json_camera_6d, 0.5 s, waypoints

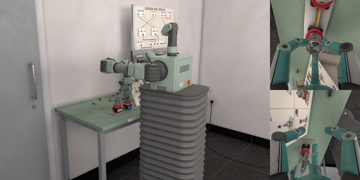R 108 -43 2151, 0 97 23, 43 21 -88, 53, tips 0 -34 147, 30 17 147, -30 18 147. L -61 40 2037, 0 97 23, -100 -2 7, 35, tips 0 24 146, 22 -13 145, -23 -13 145. Base. Camera 632, 0 -97 -23
{"right": {"position": [0.108, -0.043, 2.151], "rotation": [0.903, -0.101, 0.418, 0.431, 0.210, -0.878], "gripper": 0.053, "thumb": [0.000, -0.034, 0.147], "index": [0.030, 0.017, 0.147], "middle": [-0.030, 0.018, 0.147]}, "left": {"position": [-0.061, 0.040, 2.037], "rotation": [-0.071, 0.231, -0.970, -0.997, -0.016, 0.070], "gripper": 0.035, "thumb": [0.000, 0.024, 0.146], "index": [0.022, -0.013, 0.145], "middle": [-0.023, -0.013, 0.145]}, "base": [0.000, 0.000, 0.000]}

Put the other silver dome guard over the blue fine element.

{"right": {"position": [0.108, -0.043, 2.151], "rotation": [0.903, -0.099, 0.419, 0.430, 0.204, -0.879], "gripper": 0.053, "thumb": [0.000, -0.034, 0.147], "index": [0.030, 0.017, 0.147], "middle": [-0.030, 0.018, 0.147]}, "left": {"position": [-0.061, 0.042, 2.038], "rotation": [-0.071, 0.232, -0.970, -0.998, -0.016, 0.069], "gripper": 0.020, "thumb": [0.000, 0.025, 0.146], "index": [0.021, -0.013, 0.145], "middle": [-0.022, -0.013, 0.145]}, "base": [0.000, 0.000, 0.000]}
